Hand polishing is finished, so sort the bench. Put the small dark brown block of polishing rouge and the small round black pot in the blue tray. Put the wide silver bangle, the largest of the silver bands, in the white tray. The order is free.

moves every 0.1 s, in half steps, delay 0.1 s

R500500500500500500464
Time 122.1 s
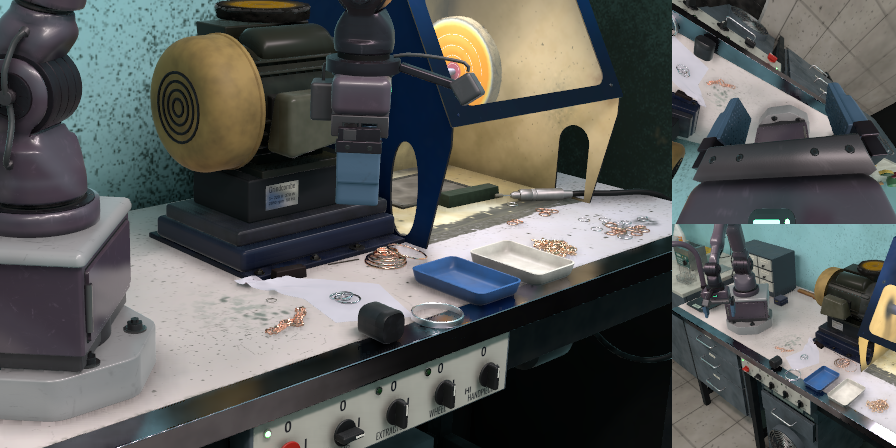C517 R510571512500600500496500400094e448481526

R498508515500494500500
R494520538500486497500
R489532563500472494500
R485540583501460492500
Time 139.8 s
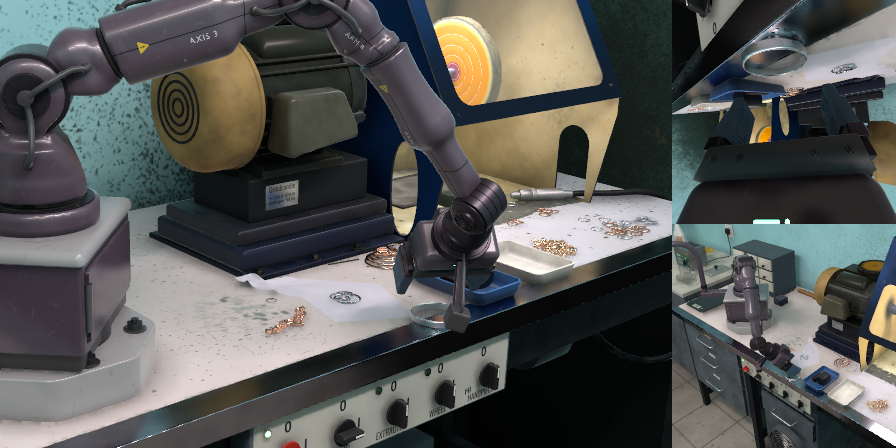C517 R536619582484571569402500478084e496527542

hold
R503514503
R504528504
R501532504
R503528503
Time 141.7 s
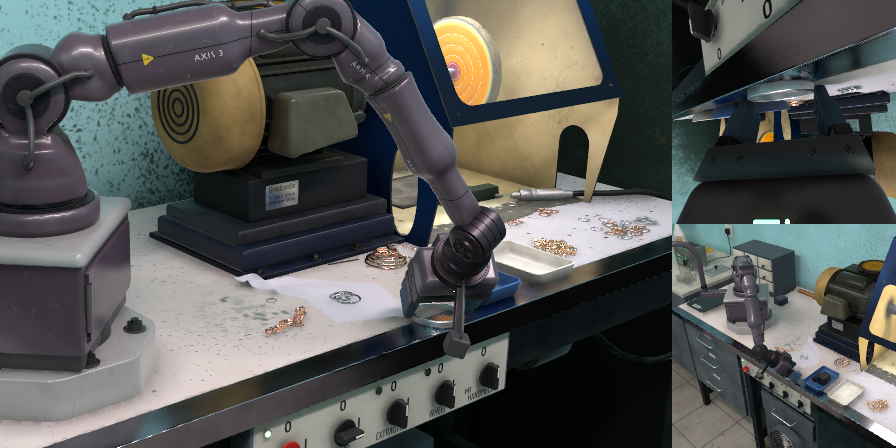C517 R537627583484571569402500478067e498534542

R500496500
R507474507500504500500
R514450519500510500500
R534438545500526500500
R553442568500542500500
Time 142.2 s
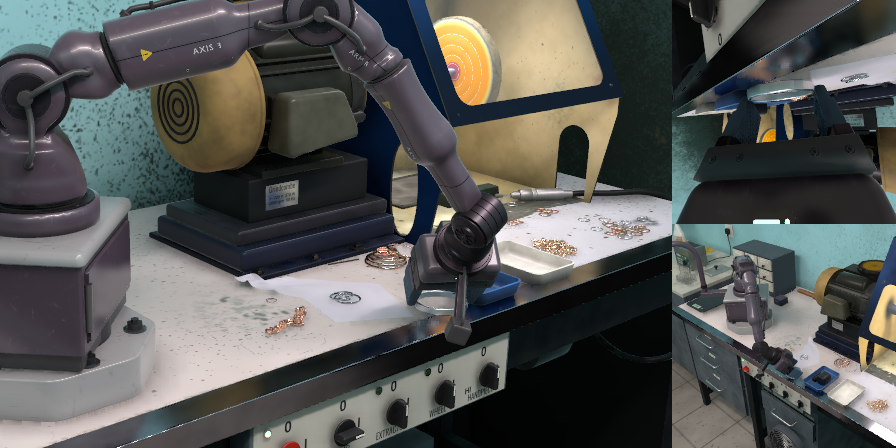C517 R538622585487571569402500481067e497530543

R559456579500554500500
R561470577500558500500
R561484574501560499500
R559492573501560499500
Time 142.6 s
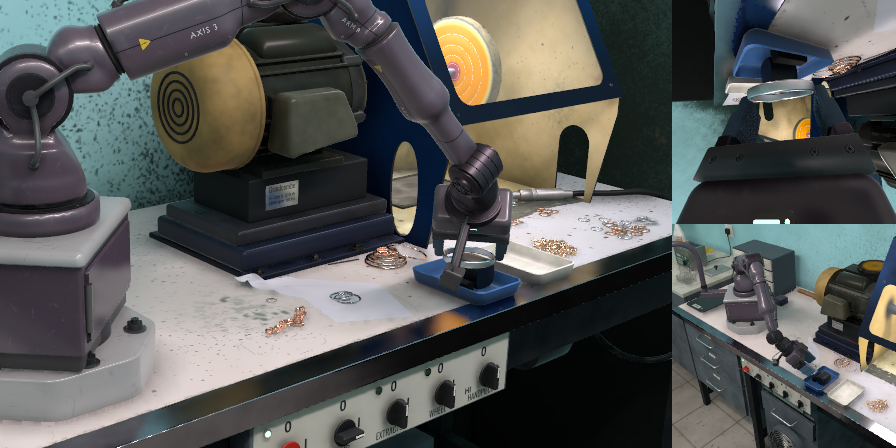C517 R550612601512571569402499518067e493525550

R558500571500560500500
R560504570497560500500
R554510561499550499500
R546514552500540497500e468566585
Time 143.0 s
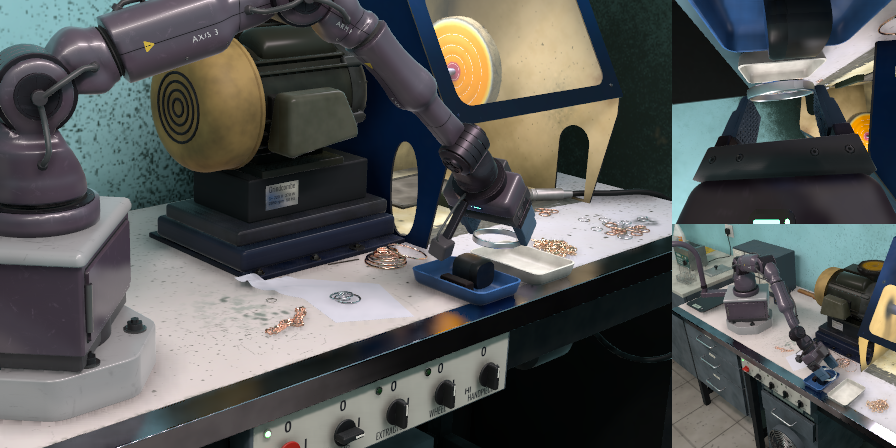C517 R563612616541571557419499559067e490530563

R542518548501536499500e464586583
R533522546501528499500
R523530535499520499500
R513524521499512499500
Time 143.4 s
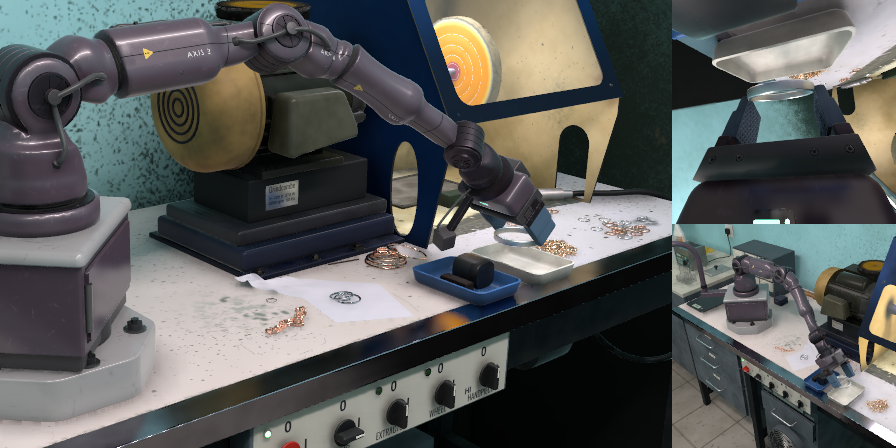C517 R572615627555571545437499578067e484547579

hold
hold
hold
hold
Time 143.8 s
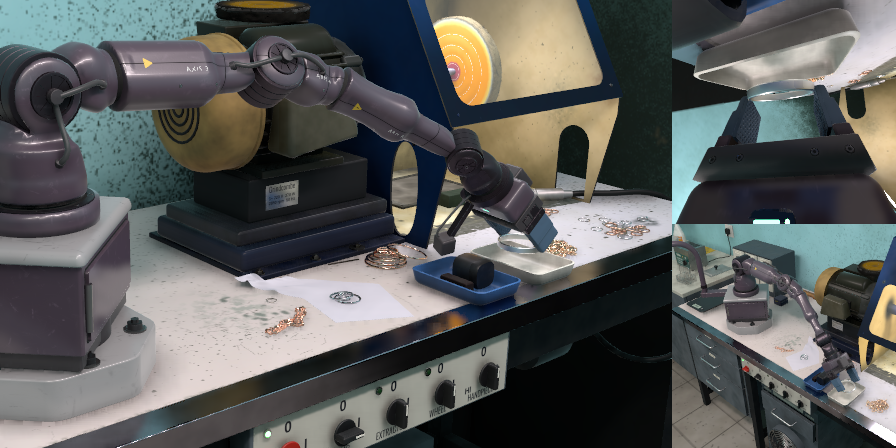C517 R574618630557571542441500581067e483554581

hold
R501502499
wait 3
R500512500500498500500
R503526500500496500500
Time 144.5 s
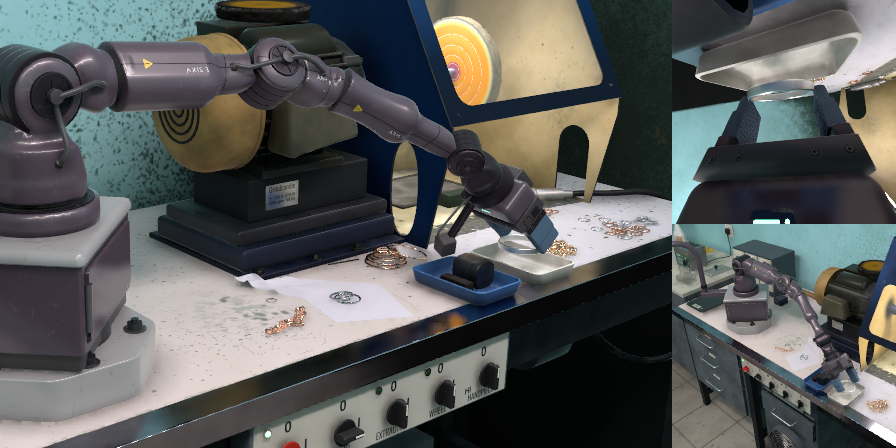C517 R574618630557571541441500581067e483555580

R503530500500496500500
R501526501500496500500
R501520501
R501514499
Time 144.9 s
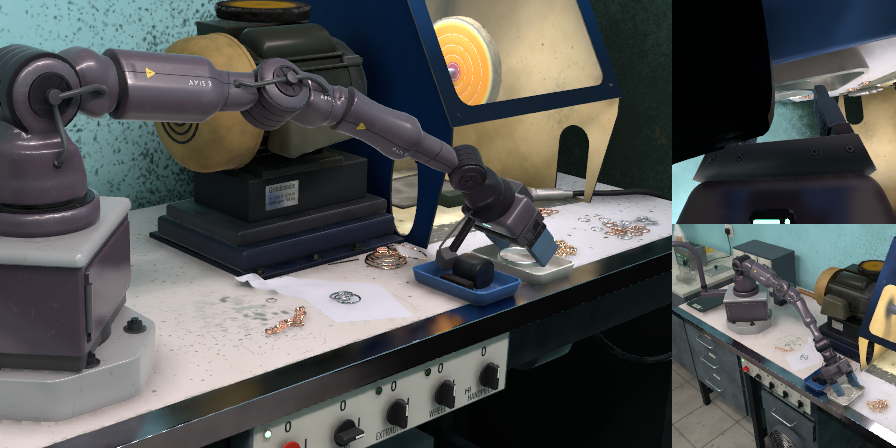C517 R574624630556571543439500579067e484561578

R500508500
R500506500500500500512
hold
R500500500
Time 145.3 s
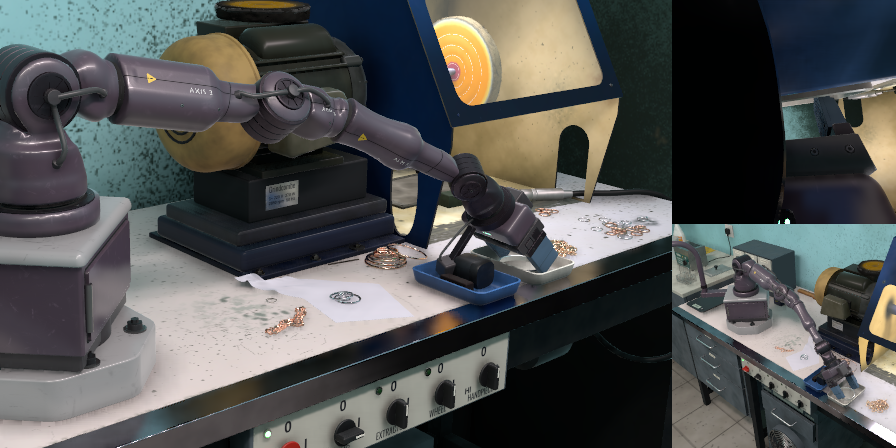C517 R574626630556571543439500579075e485564576

hold
hold
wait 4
R500500503
hold
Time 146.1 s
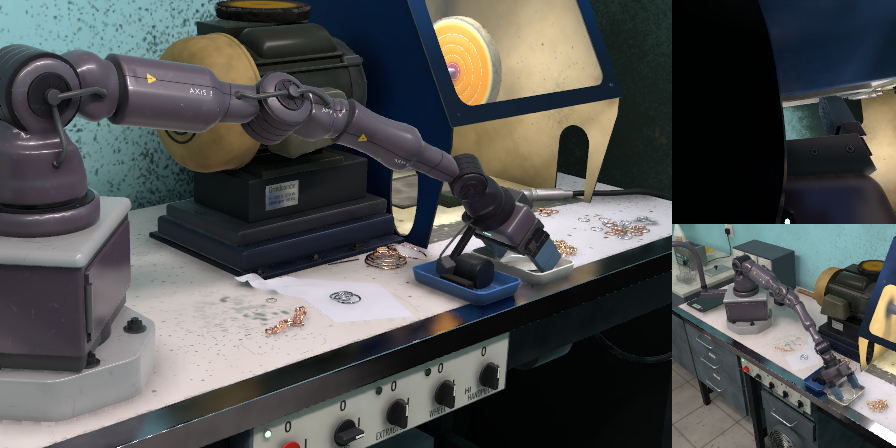C517 R574626630556571543439500579079e485564576

R500500500
hold
R500494500
R497474497
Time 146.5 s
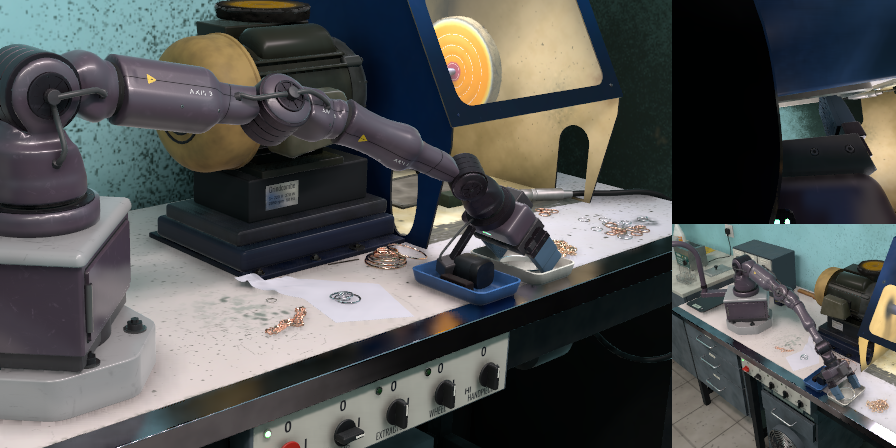C517 R574626630556571543439500579079e485565576

R492448494500500500515
R481430488
R467424478
R455428470
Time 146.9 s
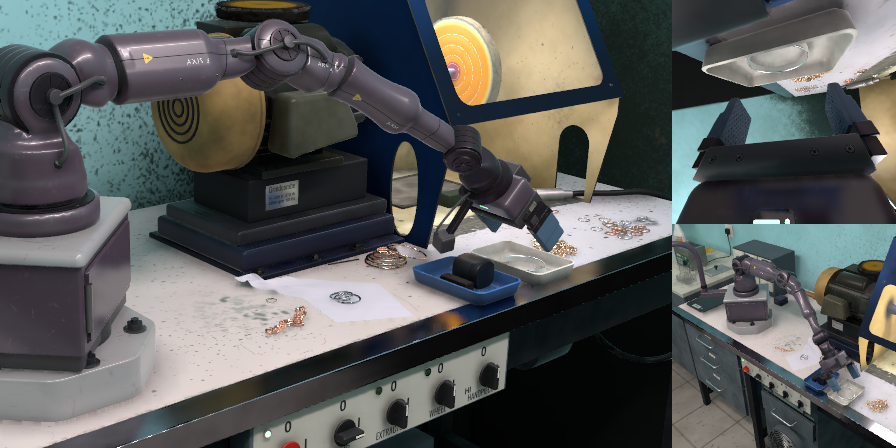C517 R571614628556570543439500579094e483549580

R446434463e482376473
R448450466e485400465
R459466472e492430464
R476482482
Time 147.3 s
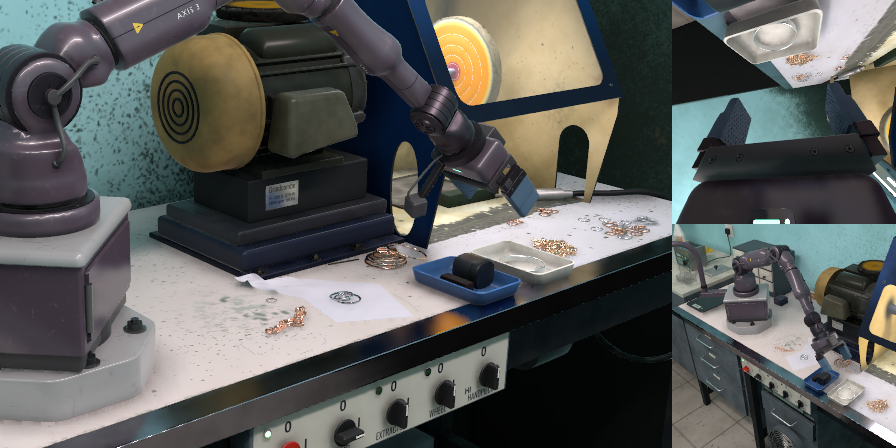C517 R561601621556570543439500579094e480523575

hold
hold
hold
hold
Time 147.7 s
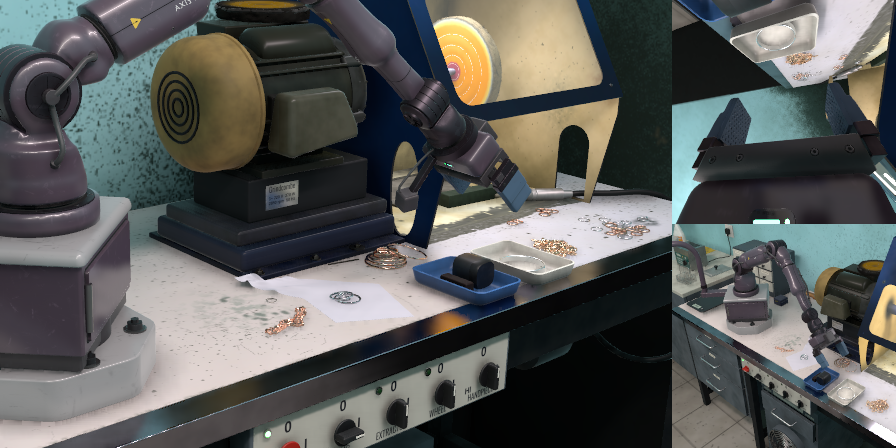C517 R559600620556571543439500579094e479518572

hold
hold
hold
hold
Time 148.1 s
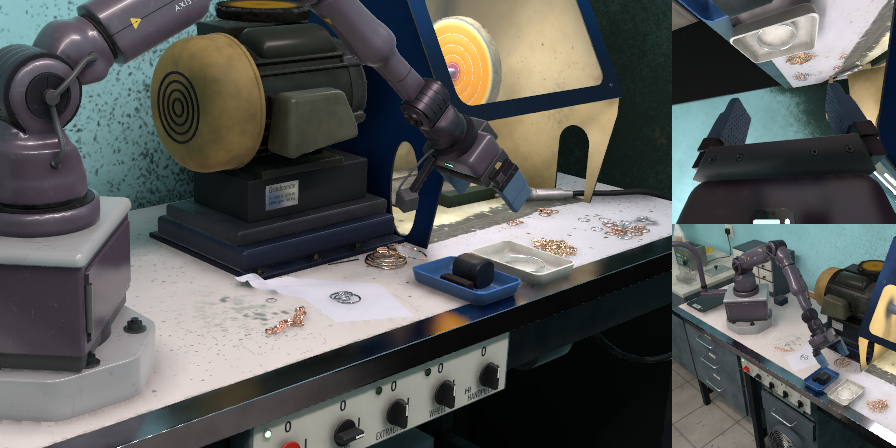C517 R559600620556571543439500579094e479518572

hold
hold
hold
hold
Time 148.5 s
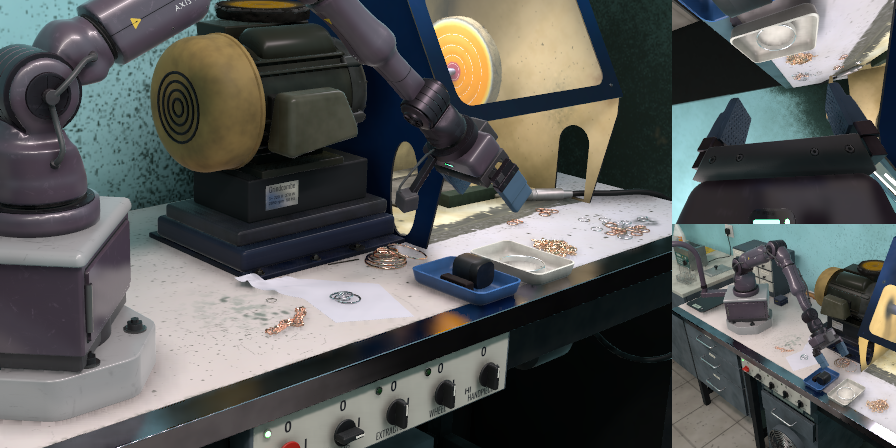C517 R559600620556571543439500579094e479518572

done
